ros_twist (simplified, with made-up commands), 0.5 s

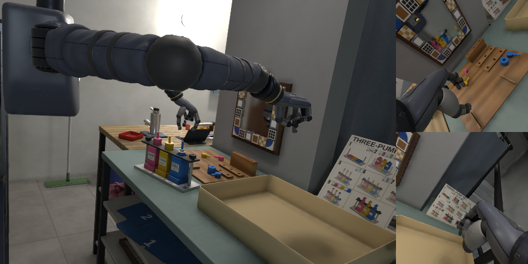R 688 -332 297, 43 1 -90, 90 -1 43, 0, tips 21 44 80, 18 47 124, 6 44 75, -10 40 66, -22 39 60. L 605 251 155, 0 0 -100, -98 19 0, 43, tips 15 -18 124, 24 -75 125, 6 -76 125, -10 -40 66, -21 -39 59. Base. Camera 58 -1026 456, 42 88 -22, 91 -40 12

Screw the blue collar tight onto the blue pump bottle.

right_twist: {linear: {x: -0.001, y: -0.001, z: 0.000}, angular: {x: 0.00, y: 0.00, z: 0.00}}
right_gripper: {position: 0.000}
right_thumb: {thumb_x: 0.000, thumb_y: 0.000, thumb_z: 0.000}
right_index: {index_x: 0.000, index_y: 0.000, index_z: 0.000}
right_middle: {middle_x: 0.000, middle_y: 0.000, middle_z: 0.000}
right_ring: {ring_x: 0.000, ring_y: 0.000, ring_z: 0.000}
right_little: {little_x: 0.000, little_y: 0.000, little_z: 0.000}
left_twist: {linear: {x: 0.000, y: -0.003, z: -0.001}, angular: {x: 0.00, y: 0.00, z: 0.00}}
left_gripper: {position: 0.043}
left_thumb: {thumb_x: 0.000, thumb_y: 0.000, thumb_z: 0.000}
left_index: {index_x: 0.000, index_y: 0.000, index_z: 0.000}
left_middle: {middle_x: 0.000, middle_y: 0.000, middle_z: 0.000}
left_ring: {ring_x: 0.000, ring_y: 0.000, ring_z: 0.000}
left_little: {little_x: 0.000, little_y: 0.000, little_z: 0.000}
cmd_vel: {linear: {x: 0.000, y: 0.000}, angular: {z: -0.184}}
